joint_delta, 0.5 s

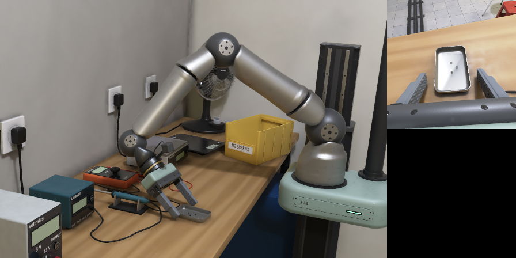R joints 70 51 18 93 18 76 33, 369 -306 799, 9 75 -65, 99 -12 0, 86. Torso joints 437. Camera 1533 147 1351, -90 -34 -26, -36 93 5

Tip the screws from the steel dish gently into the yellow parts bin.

R500500500500500500500464
